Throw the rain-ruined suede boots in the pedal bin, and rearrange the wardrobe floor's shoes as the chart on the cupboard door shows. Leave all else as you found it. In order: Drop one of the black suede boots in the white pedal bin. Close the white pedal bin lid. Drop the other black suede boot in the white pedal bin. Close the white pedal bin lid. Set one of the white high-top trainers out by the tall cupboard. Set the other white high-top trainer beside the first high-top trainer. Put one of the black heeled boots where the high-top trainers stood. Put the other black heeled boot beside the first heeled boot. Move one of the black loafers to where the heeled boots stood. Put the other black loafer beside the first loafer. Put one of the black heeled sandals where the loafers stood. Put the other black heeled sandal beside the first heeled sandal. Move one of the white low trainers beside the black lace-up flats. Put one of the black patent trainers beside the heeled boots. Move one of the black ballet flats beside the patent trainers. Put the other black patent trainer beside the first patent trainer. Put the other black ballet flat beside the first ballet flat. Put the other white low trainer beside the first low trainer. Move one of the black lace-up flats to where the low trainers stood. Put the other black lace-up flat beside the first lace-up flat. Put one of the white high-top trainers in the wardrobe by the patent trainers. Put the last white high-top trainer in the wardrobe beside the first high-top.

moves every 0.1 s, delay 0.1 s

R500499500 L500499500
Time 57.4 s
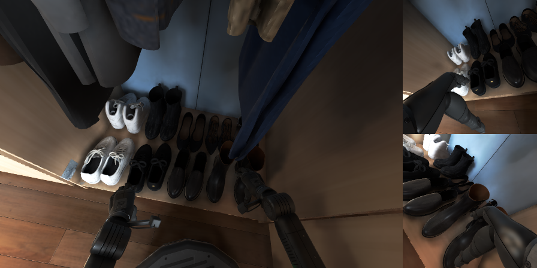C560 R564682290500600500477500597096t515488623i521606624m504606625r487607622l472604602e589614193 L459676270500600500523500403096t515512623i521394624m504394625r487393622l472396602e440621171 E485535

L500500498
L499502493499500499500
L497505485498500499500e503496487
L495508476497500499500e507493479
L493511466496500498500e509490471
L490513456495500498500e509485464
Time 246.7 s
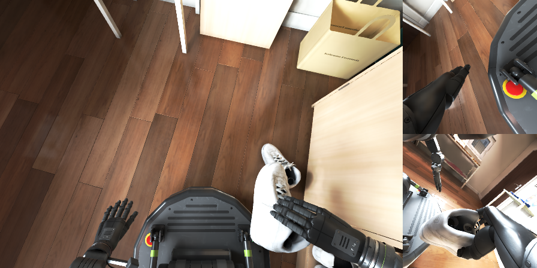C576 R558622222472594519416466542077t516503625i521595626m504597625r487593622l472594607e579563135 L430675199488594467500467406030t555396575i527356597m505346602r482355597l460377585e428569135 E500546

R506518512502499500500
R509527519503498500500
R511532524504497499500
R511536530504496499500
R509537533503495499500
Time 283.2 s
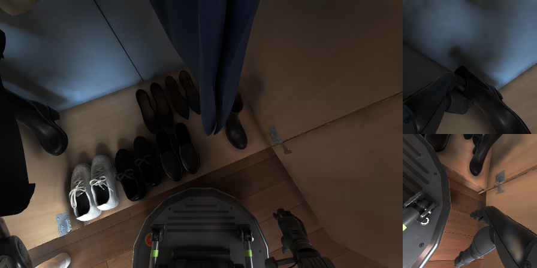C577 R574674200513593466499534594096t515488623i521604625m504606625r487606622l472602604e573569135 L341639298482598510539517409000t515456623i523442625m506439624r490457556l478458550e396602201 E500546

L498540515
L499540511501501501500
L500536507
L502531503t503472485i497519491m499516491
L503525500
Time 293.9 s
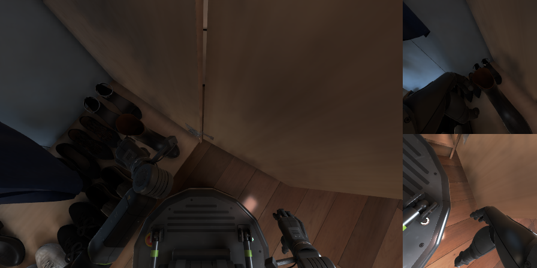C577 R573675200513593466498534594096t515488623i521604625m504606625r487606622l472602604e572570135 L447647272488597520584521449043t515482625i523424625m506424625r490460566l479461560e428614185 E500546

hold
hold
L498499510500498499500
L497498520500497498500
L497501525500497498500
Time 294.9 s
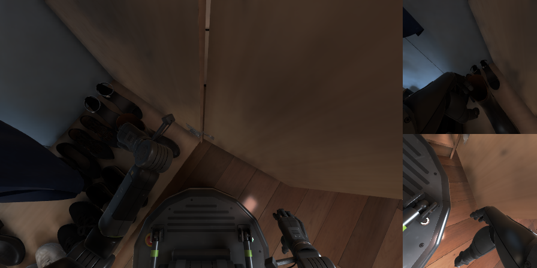C577 R573675200513593466498534594096t515488623i521604625m504606625r487606622l472602604e572570135 L446650287490597520587518455043t515482625i523424625m506424625r490460566l479461560e433618197 E500546

L501508507e496500510
hold
hold
hold
L499507499e493500503
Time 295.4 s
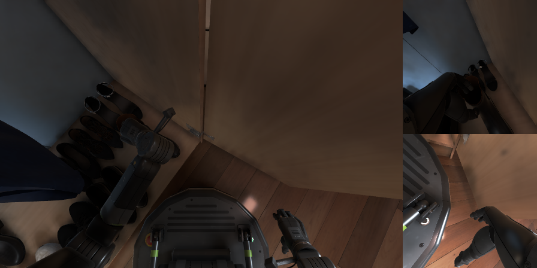C576 R573675200513593466498534594096t515488623i521604625m504606625r487606622l472602604e572570135 L446654291491598520588517456043t515482625i523424625m506424625r490460566l479461560e432618202 E500546

L499515499e488499506
L499521499e491499504
L499523500e498499501
L499524499e501500500
L500522499e502500500
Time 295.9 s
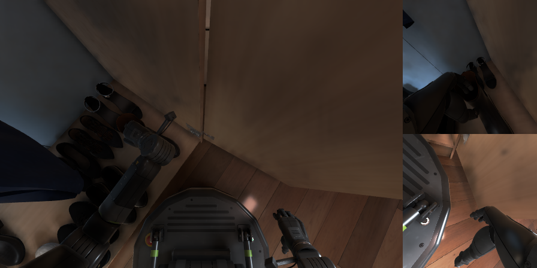C577 R573675200513593466498534594096t515488623i521604625m504606625r487606622l472602604e572570135 L445662290491598520588517456043t515482625i523424625m506424625r490460566l479461560e429618203 E500546

L500518500
L500513500
L500508500
L500502500
hold
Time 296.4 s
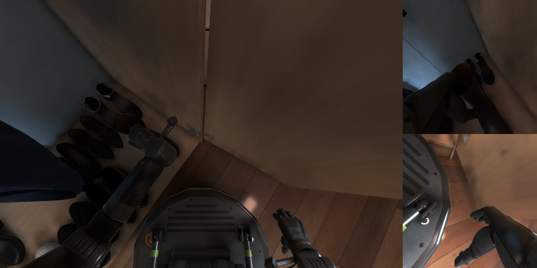C577 R573675200513593466498534594096t515488623i521604625m504606625r487606622l472602604e572570135 L445671290491597520588517456043t515482625i523424625m506424625r490460566l479461560e430618203 E500546

Lt500497500i500503500m500502500
Lt500495500i500505500m500505500
Lt500495500
Lt500495500i500505500m500504500
Lt500495500i500505500m500504500
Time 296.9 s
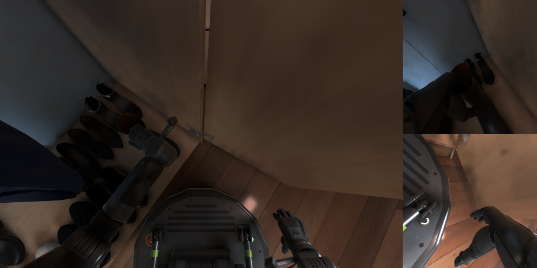C577 R573675200513593466498534594096t515488623i521604625m504606625r487606622l472602604e572570135 L445671290491598520588517456034t515478625i523429625m506428625r490460566l479461560e430618203 E500546

Lt500495500i500505500m500504500
Lt500495500i500505500m500504500
Lt500495499i500505500m500504500
Lt500495499i500505500m500504500
Lt500495500i500505500m500504500
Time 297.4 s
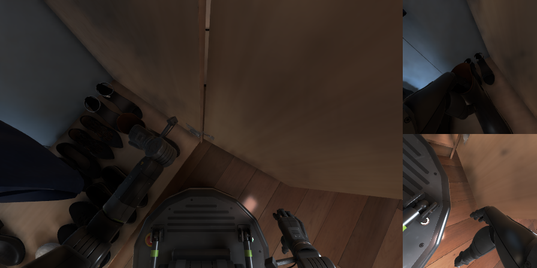C577 R573675200513593466498534594096t515488623i521604625m504606625r487606622l472602604e572570135 L445671290491597520588517456020t515470624i523436625m506434625r490460566l479461560e430618203 E500546

Lt500497500i500505500m500504500
Lt500497500i500501500m500504500
Lt500496500m500504500
Li500499499m500505500
Lt500496500m501500500
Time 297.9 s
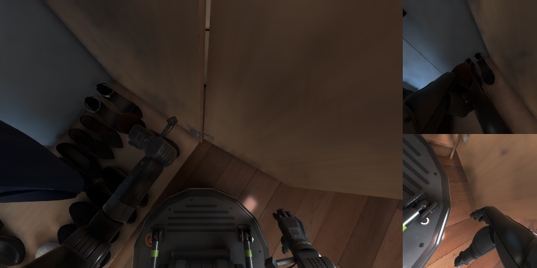C577 R573675200513593466498534594096t515488623i521604625m504606625r487606622l472602604e572570135 L445671290491597520588517456010t515465624i524439626m506440625r490460566l479461560e430618203 E500546

Lt500496500m500499500
Lt500496500i500499500
Lt500496500
Lt500498500m500501500
Lt501489496i499505499m500507498r500499498l500500499
Lt502481491i499509497m500511495r500500497l500500497
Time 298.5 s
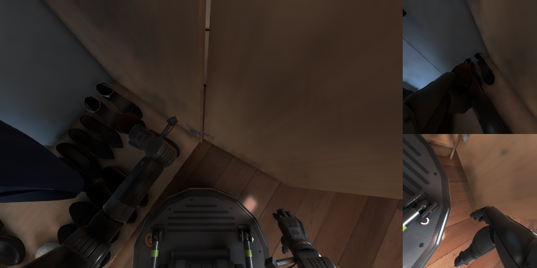C577 R573675200513593466498534594096t515488623i521604625m504606625r487606622l472602604e572570135 L445671290491598520588517456007t515460625i524438625m506439626r490460566l479461560e430618203 E500546

Lt503474487i498513496m499514493
L500498500r500500497l501500497
L501493499i498512496r500500497l501499498
L503487498l501499498
L506480497t504472485i498513494m500515492r499500497l500500498
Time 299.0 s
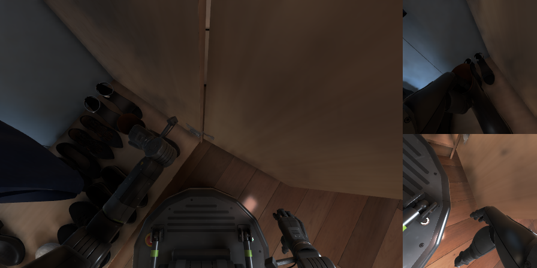C577 R573675200513593466498534594096t515488623i521604625m504606625r487606622l472602604e572570135 L446670290491598520588517456002t515457623i523440625m506441625r491460561l479460556e430618202 E500546

L507472497t504469482i498516493m499517491l500500498
L507465497t504466480i498518492m499519490r500500497l500500498e501500501
L505461497t504467481r500499498l500499498e500500503
L503456498m503518490r500499498l500499498e501501505
L502451499t505466480e503501509
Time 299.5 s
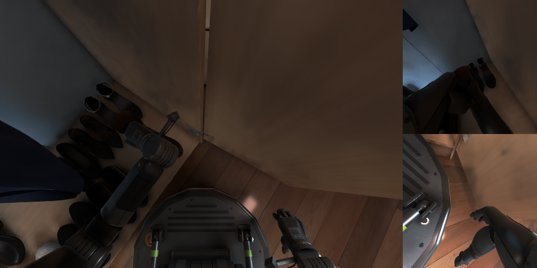C577 R573675200513593466498534594096t515488623i521604625m504606625r487606622l472602604e572570135 L449654288491598520588517456001t515457623i522440625m501443625r490460558l479459552e431618202 E500546

L502450500e504501512
L501453499r500499499l500499499e505501514
L500461499e504501514
L500469499e504501513
L501482500t503467481r499498499e503500508
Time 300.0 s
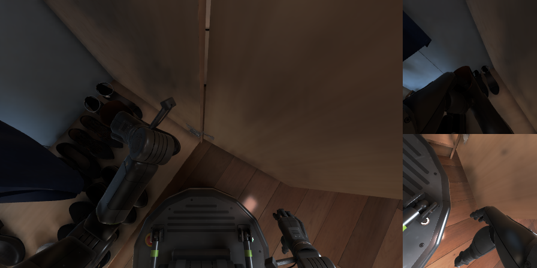C577 R573675200513593466498534594096t515488623i521604625m504606625r487606622l472602604e572570135 L449631288491598520588517456001t516457623i523440625m504442625r490458556l478458551e432619208 E500546

Le501500503
hold
hold
hold
B495497503
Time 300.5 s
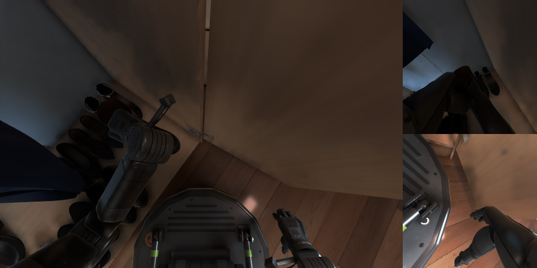C577 R573675200513593466498534594096t515488623i521604625m504606625r487606622l472602604e572570135 L450629288491598520588517456001t516457623i523440625m504442625r490457555l478458551e433619210 E500546

B488490507
L500496498 B479482513
B471476517
B463470522
B457465526
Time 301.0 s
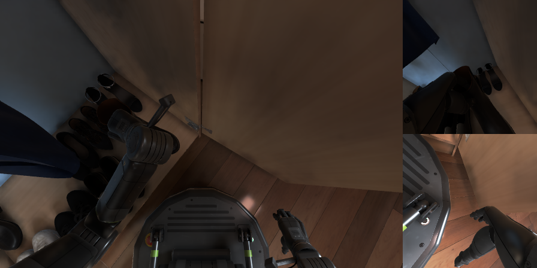C577 R573675199513593466499534594096t515488623i521604625m504606625r487606622l472602604e570569136 L450628288491598520588517456001t516457623i523440625m504442625r490457555l478458551e432618212 E500546

L501498499 B453460529
Lt502468481i498519492 B451458530
B448456531
B448456532
B450458530
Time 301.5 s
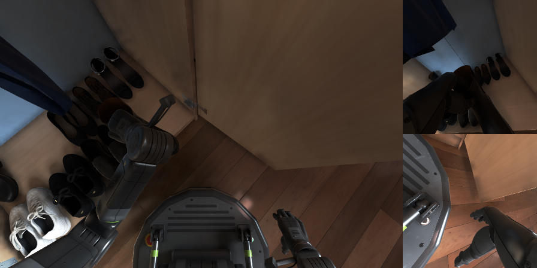C577 R573675200513593466499534594096t515488623i521604625m504606625r487606622l472602604e569570137 L450629288491598520588517456001t515457623i524441624m504442625r490457555l478458551e431619213 E500546

B453460529
B457464526
B462468523
B469474519
B476481515
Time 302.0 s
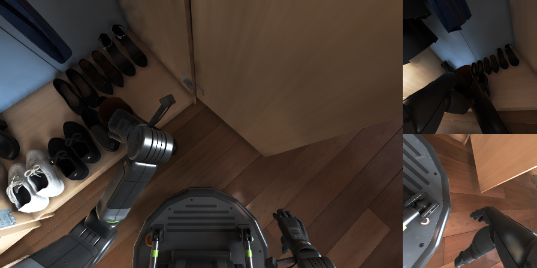C576 R573675200513593467498534594096t515488623i521604625m504606625r487606622l472602604e570570137 L450629288491598520588517456001t515457623i525441624m504442625r490457555l478458551e432619212 E500546

B485488509
B493495504
hold
hold
hold
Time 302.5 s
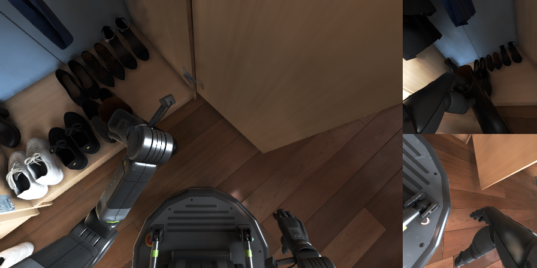C577 R573675200513593466498534594096t515488623i521604625m504606625r487606622l472602604e572570135 L450629288491598520588517456001t515457623i525441624m504442625r490457555l478458551e433619210 E500546

hold
hold
hold
L499500500500502500500
L499503501501504501500
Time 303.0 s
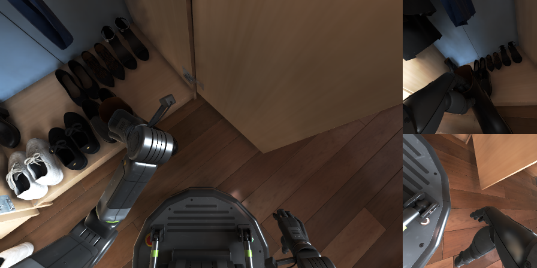C577 R573675200513593466498534594096t515488623i521604625m504606625r487606622l472602604e572570135 L450629288491598520588517456001t515457623i525441624m504442625r490457555l478458551e433619210 E500546

L499506502501505501500e496499490
L500509502501507501500e497499486
L499511502502509500500e494499484
L498513503502511501500e492498482
L498514503502512501500e493497480
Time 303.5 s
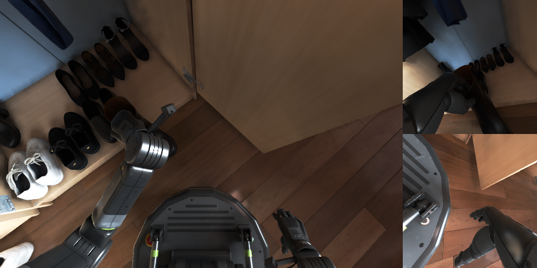C577 R573675200513593466498534594096t515488623i521604625m504606625r487606622l472602604e572570135 L449634290493597523581519445001t515457623i525441624m504442625r490457555l478458551e430618204 E500546

L498515503502513501500t502467482m501518489e494496477
L498516502503514501500e495496475
L498516502503515500500e497495474
L497517501503515500500i496518491m503519488e500494473
L496516501503516500500e505494473
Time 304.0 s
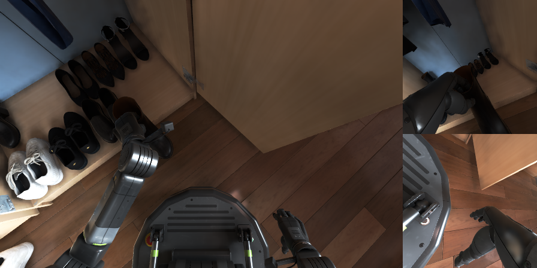C577 R573675200513593466498534594096t515488623i521604625m504606625r487606622l472602604e572570135 L448644292499596527564522427001t514458624i524442624m502443625r490457555l478458551e428616192 E500546

L495515501504516500500e509495474
L494515502504517500500t503466481m500518490e513495475
L492513502504517500500e515495479
L489510502504517500500i496517492m499516491e513496485
L487508502505515499500e507497490
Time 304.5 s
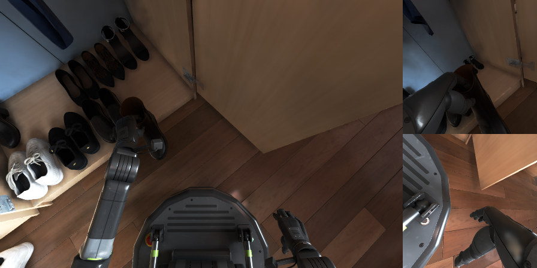C577 R573675200513593466498534594096t515488623i521604625m504606625r487606622l472602604e572570135 L445653293508595531539526412000t515458623i524443624m509442625r490457555l478458551e433613180 E500546

L485505503505512499500t503467481m496515492e501498495
L483501504504510499500e496499499
L481499503503508499500e492499501
L479497503504506499500t506468482i500516493m496517490e490499501
L477496503504505499500e489498502
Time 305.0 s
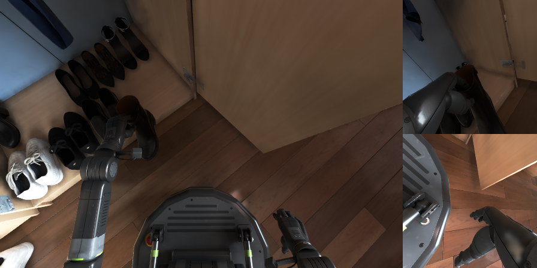C577 R573675200513593466498534594096t515488623i521604625m504606625r487606622l472602604e572570135 L437656295516592534522531407000t513457623i520442624m508441625r490457555l478458551e432612178 E500546

L474494503503503499500m499520489e489498503
L471491503503501499500t508468482i499518492m504521487e489498503
L469490502503500499500e490499502
L465489502504499499500t505468482i497519491m501519488e490499502
L462488500503497499500t504468482m500518489e491498502
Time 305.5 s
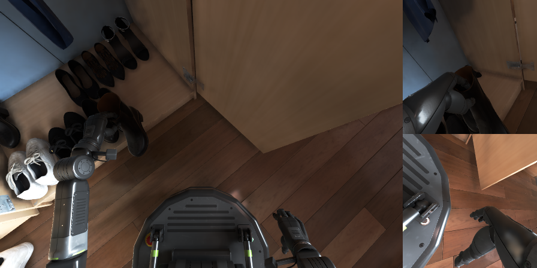C577 R573675200513593466498534594096t515488623i521604625m504606625r487606622l472602604e572570135 L422653296519590539519535408001t515457623i524441625m505442625r490457555l478458551e427612179 E500546

L462486499503496499500e493498501
L465486498503495500500e495498501
L471489497502495500500e496499500
L479491497502496500500e497499500
L488494497e499500500
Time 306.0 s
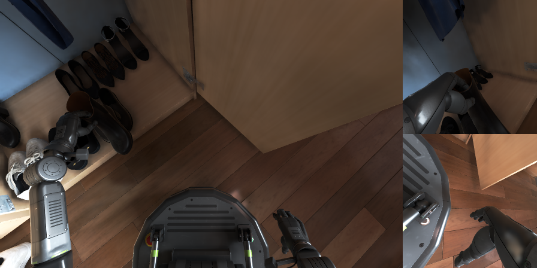C577 R573675200513593466499534594096t515488623i521604625m504606625r487606622l472602604e572570135 L404648296517588544526538412000t515457623i519440624m503444624r490457555l478458551e423611179 E500546

L495496499501499500500
Lt503469482
L500497500
hold
hold
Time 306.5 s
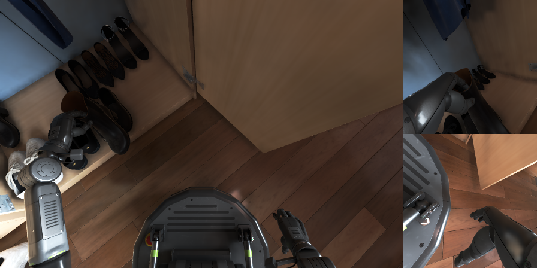C577 R573675200513593466499534594096t515488623i521604625m504606625r487606622l472602604e572569135 L401647295517588544528539412000t515457623i519440624m503444624r490457555l478458551e423611179 E500546

L498498499500499498500t502469483
L495499498499497495500
L491500498499495493500
L489500498498494492500
L486500498498492490500
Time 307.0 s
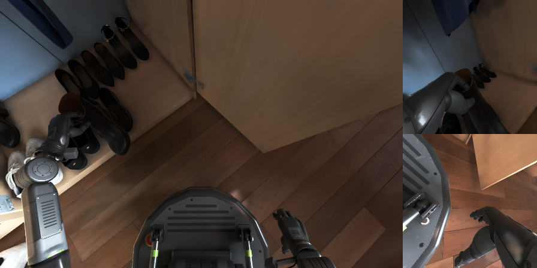C577 R573675200513593466499534594096t515488623i521604625m504606625r487606622l472602604e572569135 L399648295522587544535535413000t514457623i519440624m503444624r490457555l478458551e423611180 E500546

L484500498498491488500
L482500497498490487500t501469483i502520491
L480499497498489487500
L480498498498489487500
L480497499498489487500
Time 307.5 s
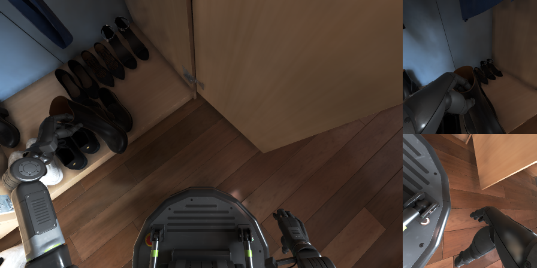C577 R573675200513593466499534594096t515488623i521604625m504606625r487606622l472602604e572569135 L390649294534583545557520420001t514458624i525442624m503443624r490457555l478458551e423612183 E500546

L481497499498490489500i496516493
L484497499499491490500
L487496499499492492500
L488497499499493493500t503466481i496516492
L493497500500496495500
